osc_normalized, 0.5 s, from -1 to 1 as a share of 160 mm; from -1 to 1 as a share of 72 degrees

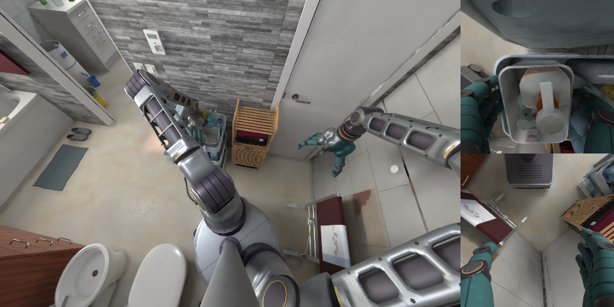R 647 85 1119, 0 0 -100, 0 100 0, 202, tips 0 -119 232, 37 116 235, 0 116 235, -37 116 235. L 219 837 796, -1 -1 -100, 70 71 -1, 172, tips 0 102 232, 37 -99 234, 0 -99 234, -37 -99 235. Camera 10 58 1923, 25 37 -89, 83 -56 0

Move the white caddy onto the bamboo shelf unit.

[0.000, 0.000, 0.000, 0.000, 0.000, 0.000, -1.00, 0.000, 0.000, 0.000, 0.000, 0.000, 0.000, 0.000, 0.000, 0.000, 0.000, 0.000, 0.000, 0.001, 0.000, -0.013, 0.000, 0.000, 0.000, -0.55, 0.000, -0.059, 0.001, 0.000, 0.067, 0.000, 0.000, 0.066, -0.003, 0.000, 0.062, -0.001]
